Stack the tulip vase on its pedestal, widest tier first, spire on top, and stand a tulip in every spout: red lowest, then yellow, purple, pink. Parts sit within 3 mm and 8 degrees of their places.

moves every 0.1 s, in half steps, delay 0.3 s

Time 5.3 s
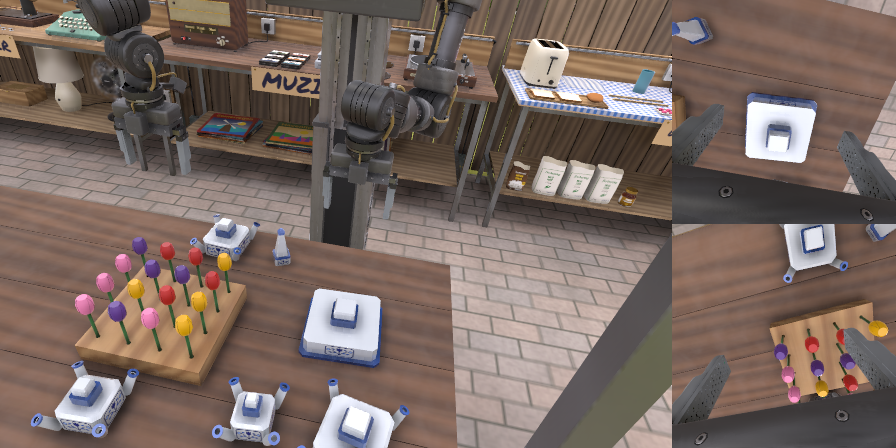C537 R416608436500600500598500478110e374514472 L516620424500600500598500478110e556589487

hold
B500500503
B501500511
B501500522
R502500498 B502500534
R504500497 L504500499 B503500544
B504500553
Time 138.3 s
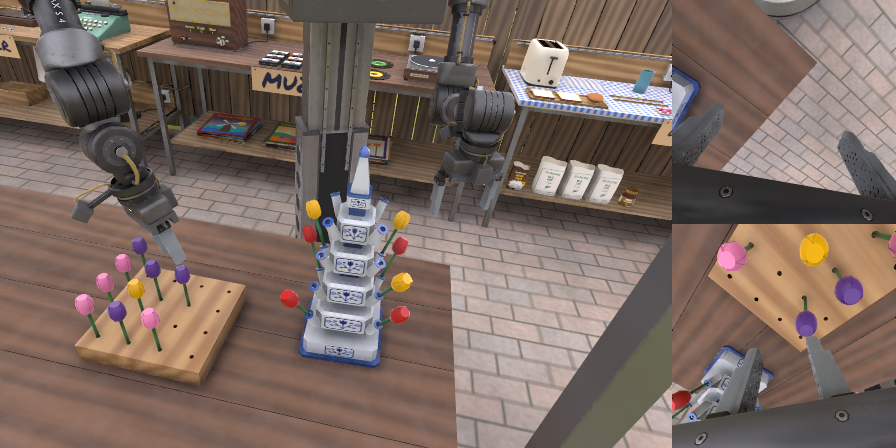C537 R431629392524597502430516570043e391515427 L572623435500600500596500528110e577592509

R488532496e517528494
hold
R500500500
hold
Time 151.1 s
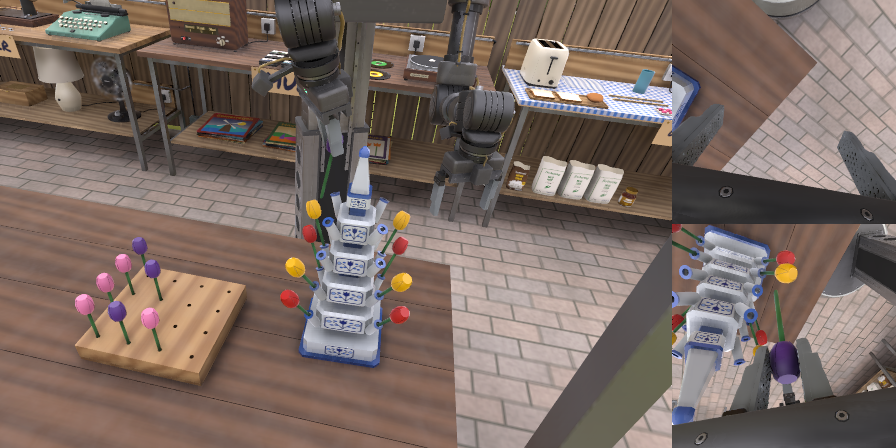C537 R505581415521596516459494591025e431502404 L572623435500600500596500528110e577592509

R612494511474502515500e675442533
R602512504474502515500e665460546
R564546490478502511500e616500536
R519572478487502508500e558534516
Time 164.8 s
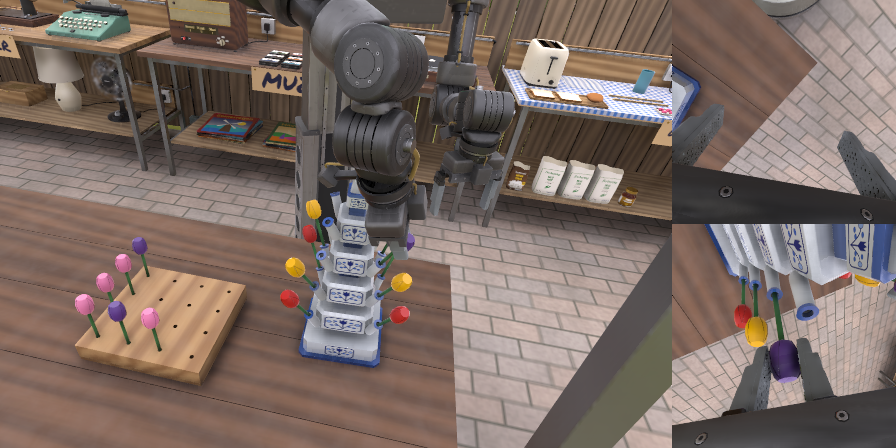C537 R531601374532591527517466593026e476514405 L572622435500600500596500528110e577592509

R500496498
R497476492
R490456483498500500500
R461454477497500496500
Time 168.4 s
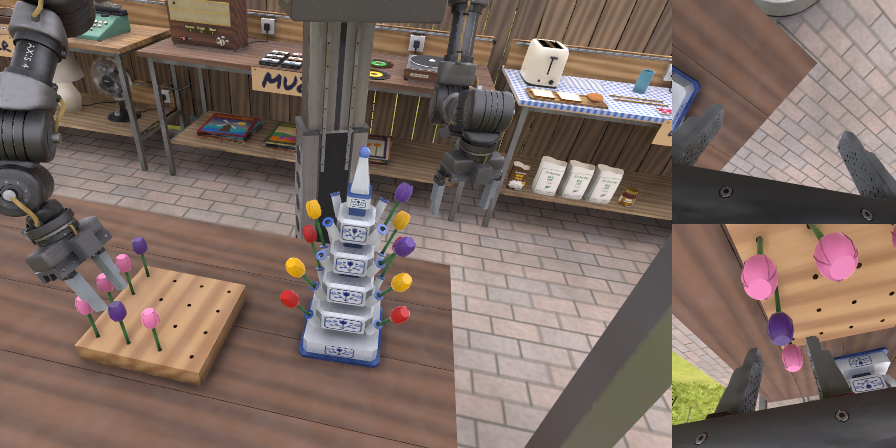C537 R413638374545589487522503597043e392531431 L572622435500600500596500528110e577592509

R502528500
hold
hold
R500500500500500500479
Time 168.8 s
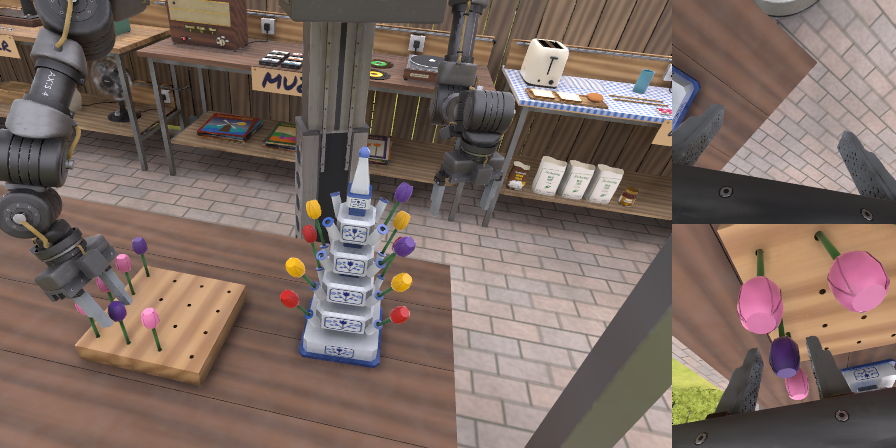C537 R414647373544589488522502598043e399540429 L572623435500600500596500528110e577592509

hold
R500500500
hold
hold
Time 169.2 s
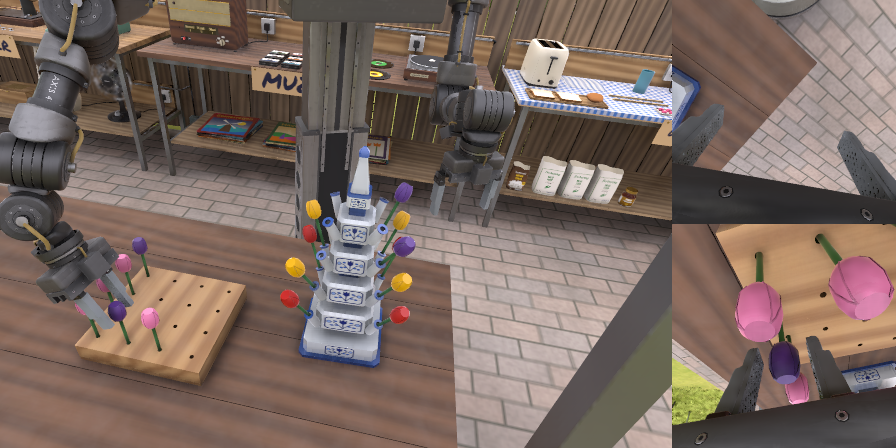C537 R414648373544589488522502597043e401541429 L572622435500600500596500528110e577592509

hold
R500496500
R500478500500500502494
R498456502
R497432504500500500500e449430505
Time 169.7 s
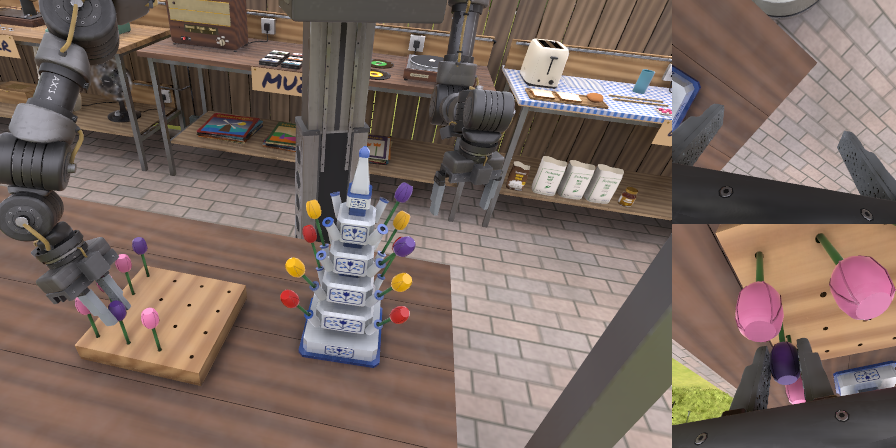C537 R414648373544589488522502597026e401541429 L572622435500600500596500528110e577592509

R497414504
R501398506500498500500
R507388507498496500500
R519386513496490499500
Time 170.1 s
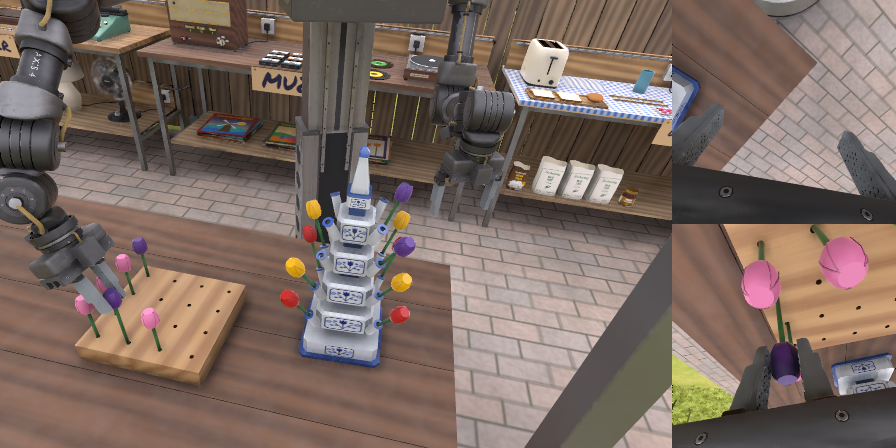C537 R413638374543589488522503597026e394533430 L572623435500600500596500528110e577592509

R532392516494482499500
R552416521492472501500
R567444525490466503500
R577474526488462502500
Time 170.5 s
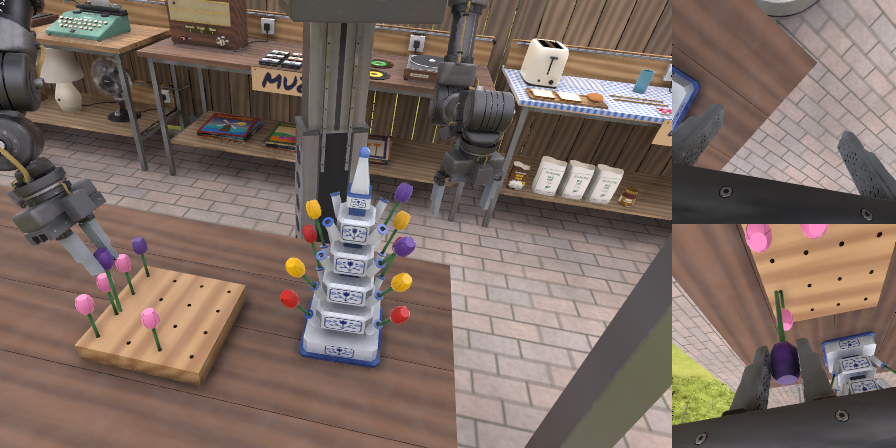C537 R415617375543589487518505598026e383517435 L572622435500600500596500528110e577592509

R577492526486462500500
R581502527486460500500e514496484
R581502529486462500500
R585496527488462500500
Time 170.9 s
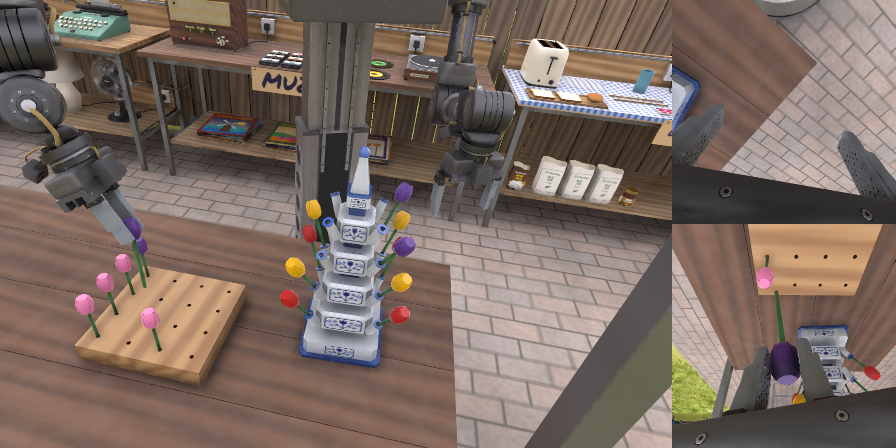C537 R428607380544589490495513599026e380511438 L572622435500600500596500528110e577592509

R589494532488462500500
R591490532488460498500
R590486534488460496500
R590478536490460497500
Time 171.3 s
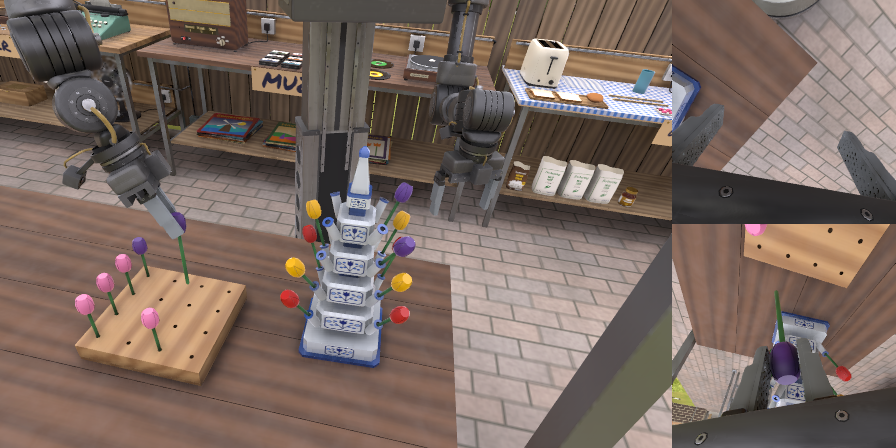C537 R445607385546589494470522593026e383510434 L572622435500600500596500528110e577592509

R591472542488462496500e533490468
R590466548488462498500
R588460554488462498500
R581454561486462498500
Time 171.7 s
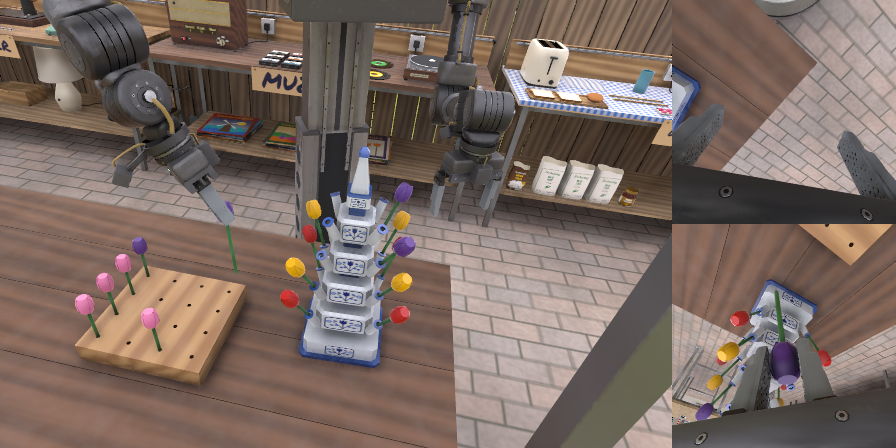C537 R465603393548587501444530577026e390510427 L572622435500600500596500528110e577592509

R574450568484462500500
R567446575484462502500
R558446578483464504500
R553462572481468504500e544474470
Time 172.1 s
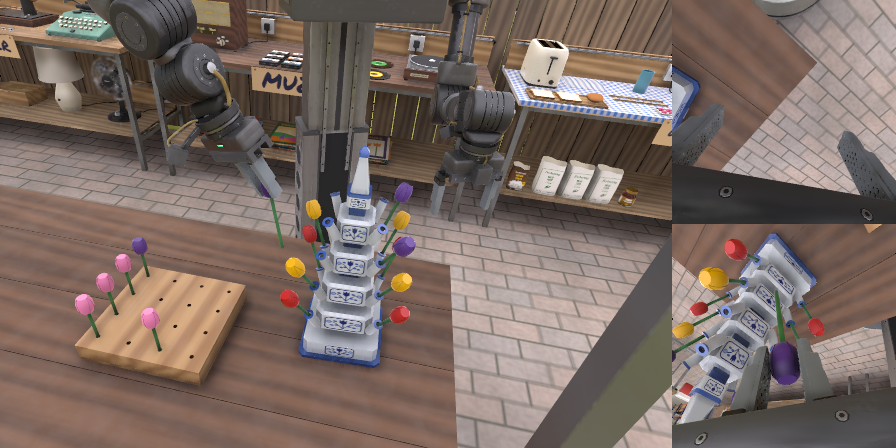C537 R479596403548587504429536560026e394508423 L572623435500600500596500528110e577592509

R551482559483470504500e551484466
R540506534489480505500
R526522505
R511526493498498500500
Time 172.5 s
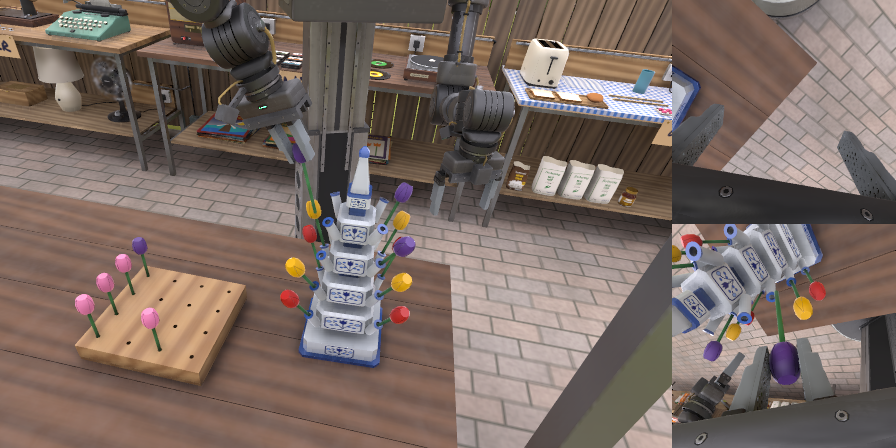C537 R491587417545589504416541536026e400504418 L572623436500600500596500528110e577592509

R505516495
hold
R500500500
hold
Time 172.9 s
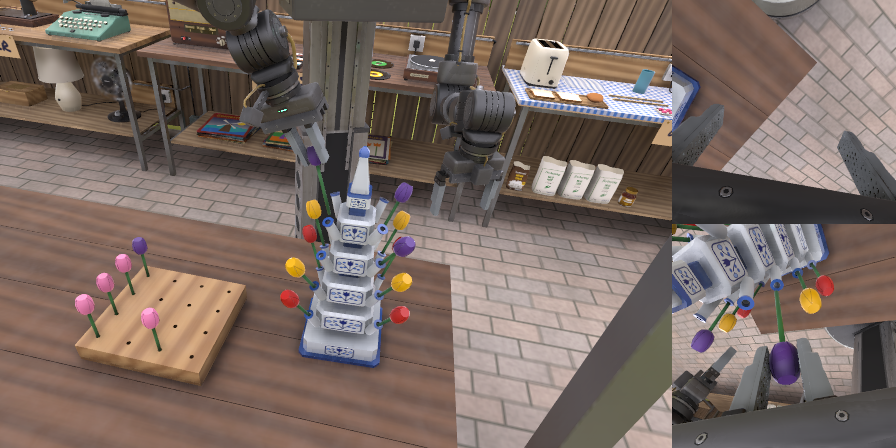C537 R496591419543590504413540529026e408505414 L572623435500600500596500528110e577592509

hold
hold
R500502500
R500506500498500502500
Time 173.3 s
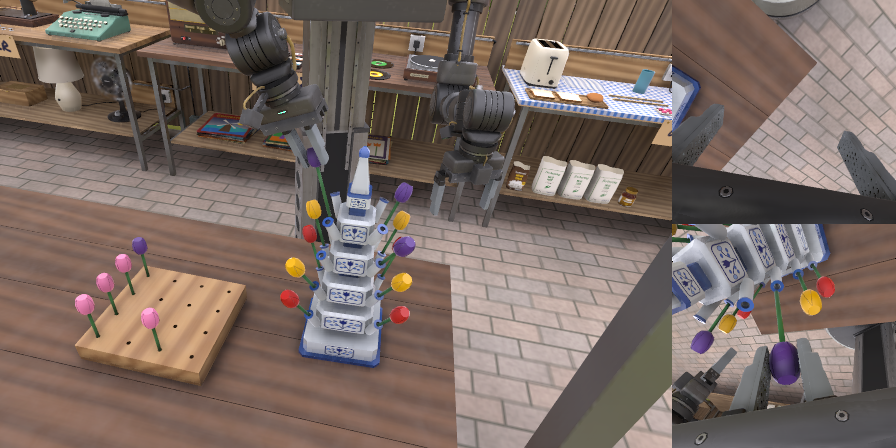C537 R496591419544590504413541529026e408506414 L572622435500600500596500528110e577592509

R500508498
R503510496498502502500
R504510497
R504512497
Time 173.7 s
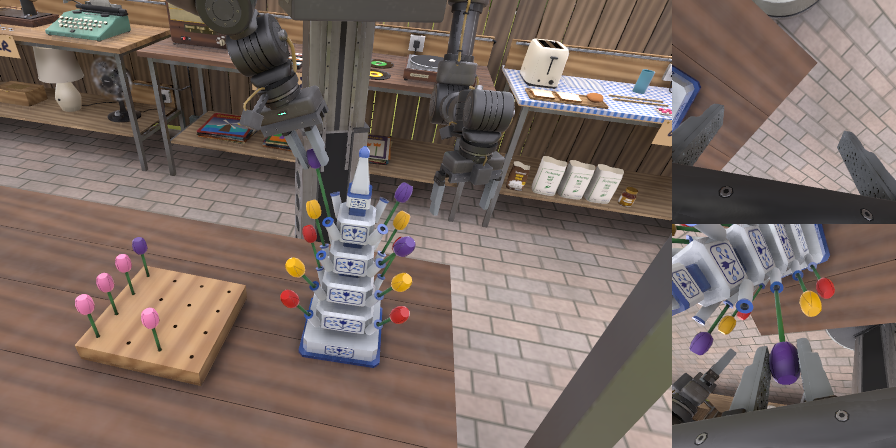C537 R496592419543590503413540529026e408506414 L572622435500600500596500528110e577592509

R503510496
hold
hold
hold
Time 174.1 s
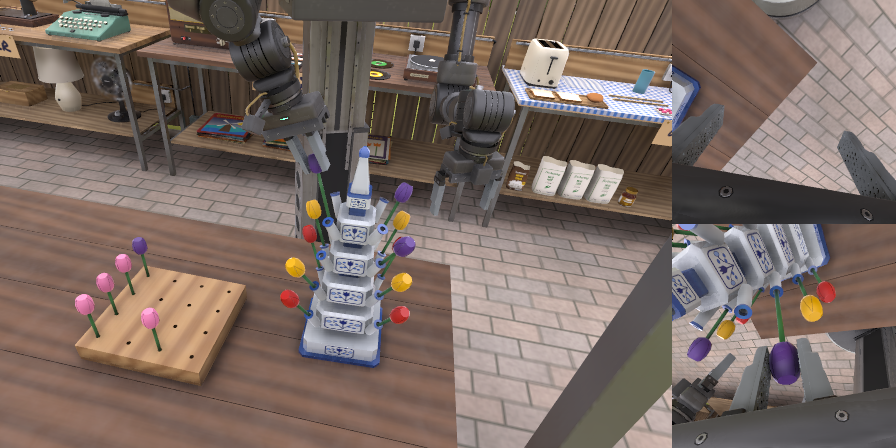C537 R496594418543590502413540530026e409507413 L572622435500600500596500528110e577592509

R505512495
R509524491
R510530487
R510528487
R507522491
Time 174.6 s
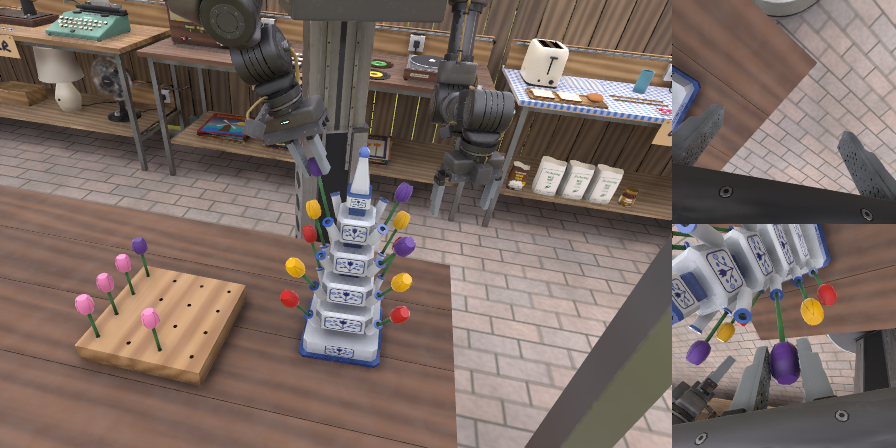C537 R497596417543590502413540529026e410508413 L572622435500600500596500528110e577592509

R504516497500500500517
R503508496
hold
hold
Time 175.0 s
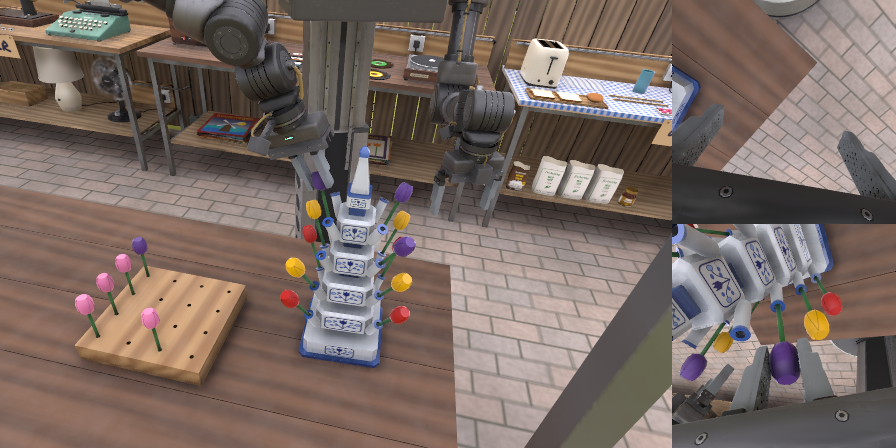C537 R499601415543590503413540529026e412513412 L572622435500600500596500528110e577592509

hold
hold
R498494502
R491476505
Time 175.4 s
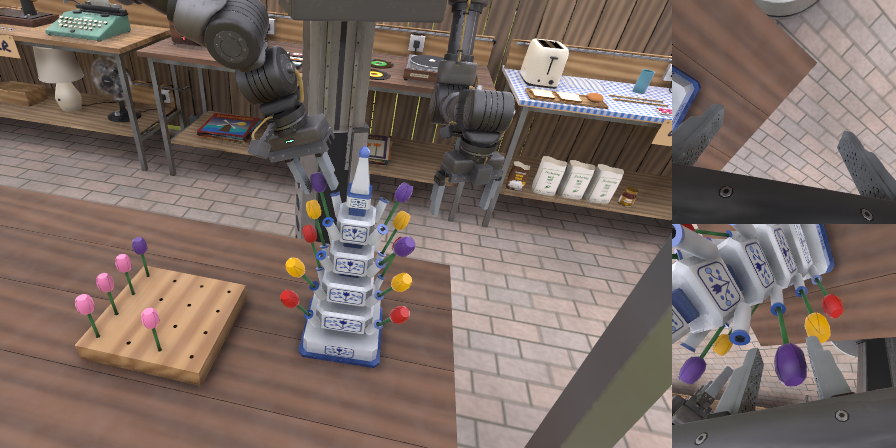C537 R499602414543590502413540529043e412513412 L572622435500600500596500528110e577592509

R479458507
R453454504506504501500
R425466500514510502500e431468535
R408500492518514502500e428486543
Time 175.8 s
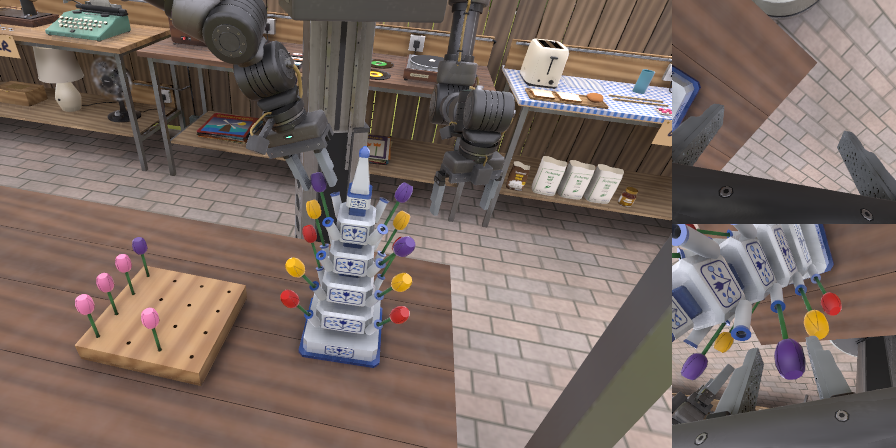C537 R498599415543590502413540530043e412512412 L572623435500600500596500528110e577592509

R401534489520514505500e434500544
R399552489517514506500
R396556492515512508500
R396554496515510508500
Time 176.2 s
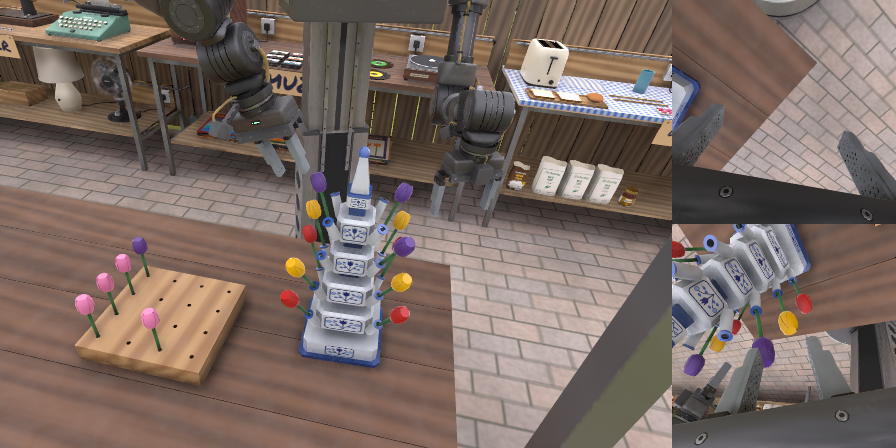C537 R483595415542590507415536539043e400507419 L572622436500600500596500528110e577592509

R395552500513510508500
R395550502513510510500
R393550504511510510500
R393550504511510510500e476504525
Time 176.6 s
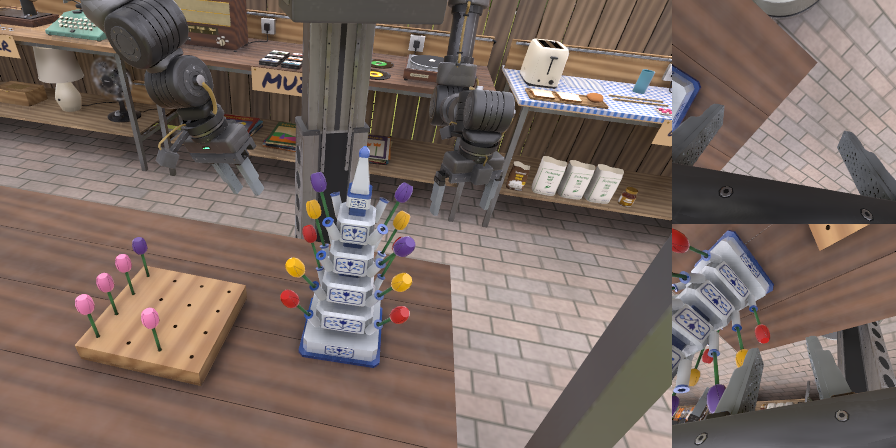C537 R463606413539591514417528549043e390509427 L572622435500600500596500528110e577592509

R394548506511510508500
R394546506511510508500
R394544510511510508500
R391544512511510508500
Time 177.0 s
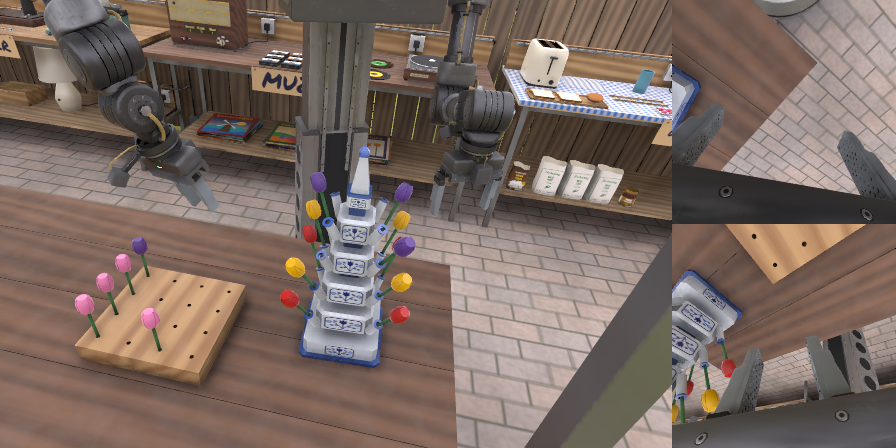C537 R442616414535592519420519556043e384511433 L572622435500600500596500528110e577592509

R396542510511510508500
R404548509511510508500
R416554509509508505500
R445554505506506503500
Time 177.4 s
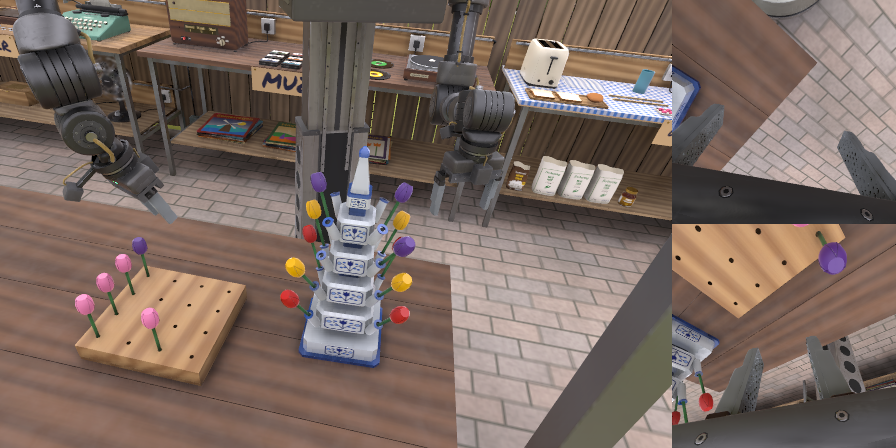C537 R421624417532592524423510563043e380513438 L572622435500600500596500528110e577592509

R471548502
R492530501502502502500
hold
hold
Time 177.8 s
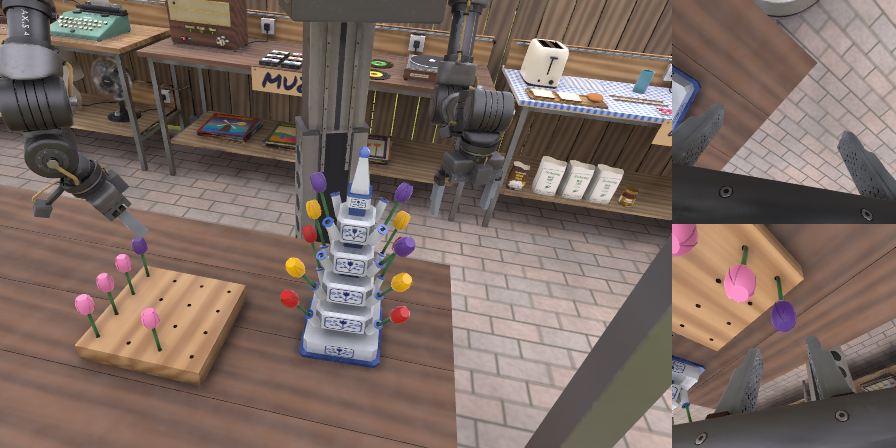C537 R406635418531591528426505568043e382519437 L572622435500600500596500528110e577592509

hold
hold
R502524500498500500500
R502546498
R504556499
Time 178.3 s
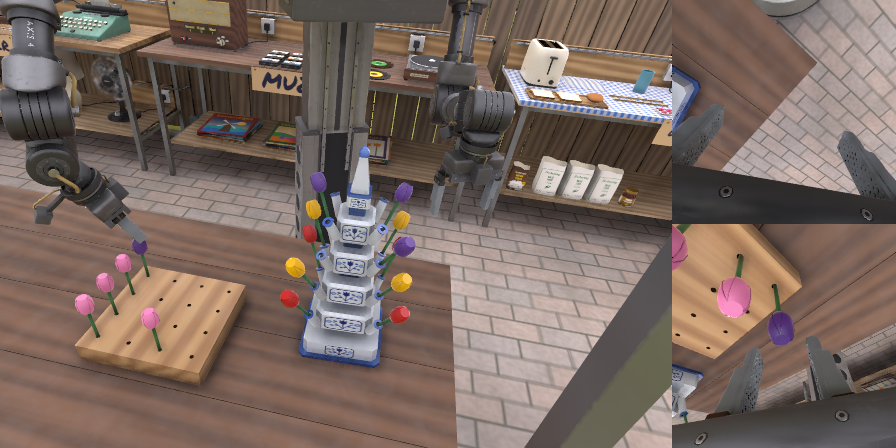C537 R406637418531591528427504568043e384521436 L572622435500600500596500528110e577592509

R502546498498500500500
R502528500
R500510500
hold
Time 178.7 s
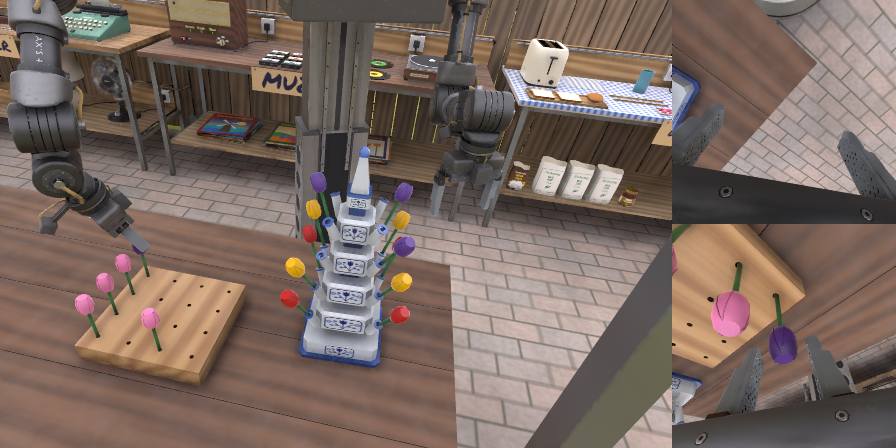C537 R406644418531591528427504568043e387527435 L572622435500600500596500528110e577592509

R500498500500500500479
hold
hold
hold
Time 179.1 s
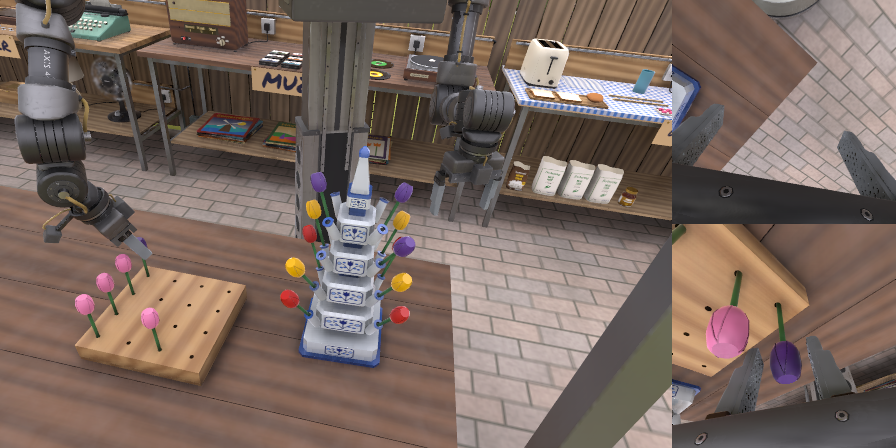C537 R406648418531591527427505568043e388529434 L572622435500600500596500528110e577592509

hold
hold
R500496502
R500480502500500500494
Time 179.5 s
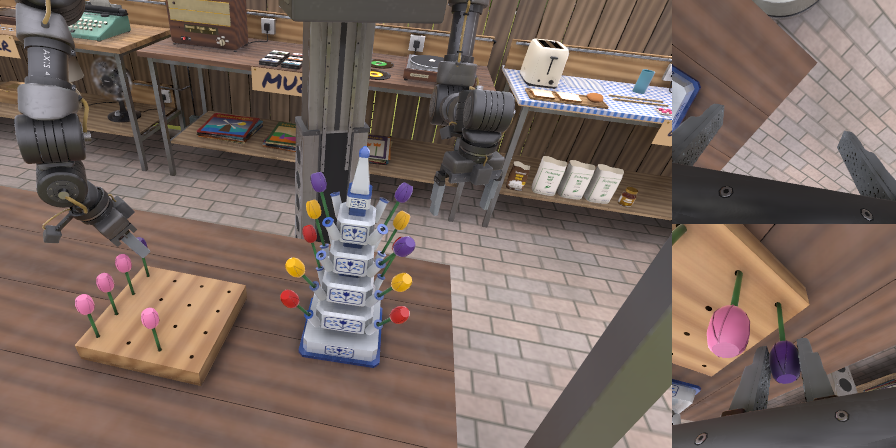C537 R406648418531591527427505568026e388529434 L572622435500600500596500528110e577592509

R500458502
R498432502
R499412504
R501396504
R508388503502502498500
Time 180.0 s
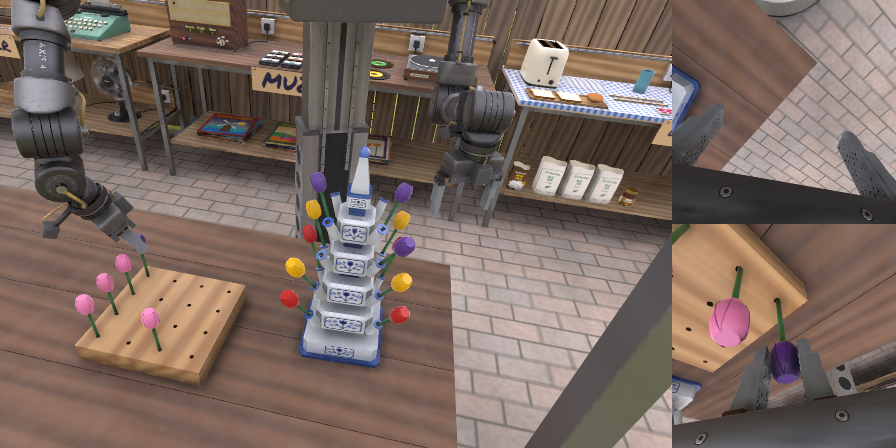C537 R406644418531591527427505568026e386526435 L572623435500600500596500528110e577592509

R519384496506504499500
R534388488508506497500
R559408478513510496500
R583430467515516494500
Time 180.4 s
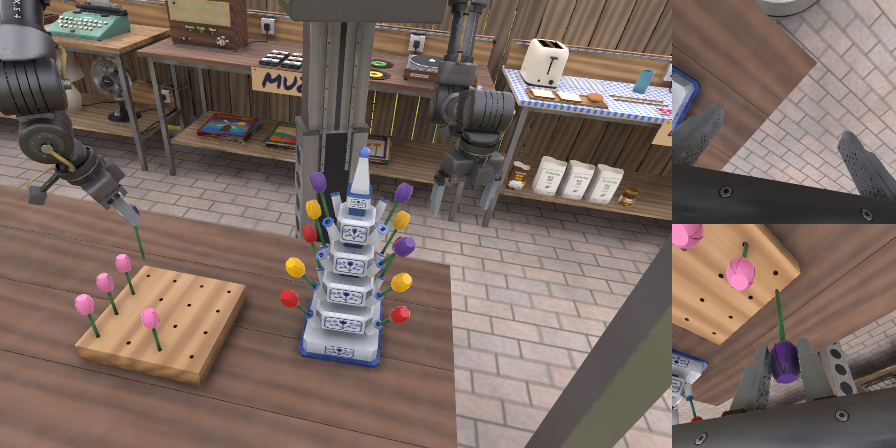C537 R406625418531591527427505568026e378514441 L572622435500600500596500528110e577592509

R601456457517518494500
R607476452519520492500
R612486448519522492500e561508434
R610488448519522490500
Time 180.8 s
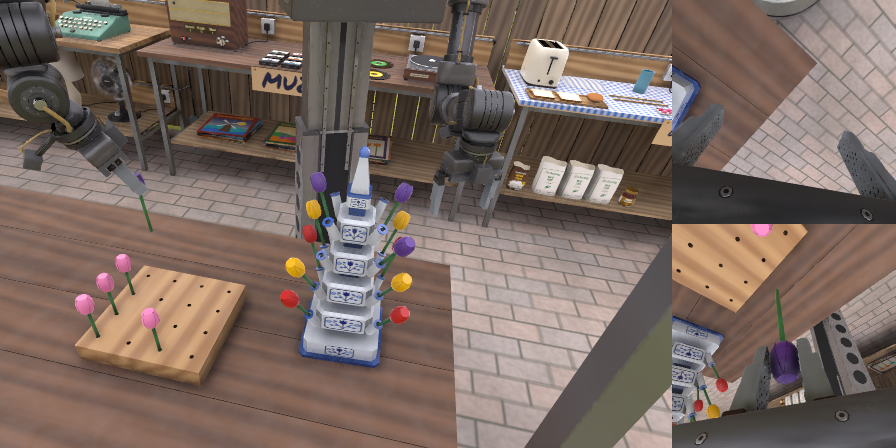C537 R416606415535589530432502573026e377508442 L572622436500600500596500528110e577592509

R610482444517524490500
R608480446518524488500
R606474444518524488500
R605470441518524488500
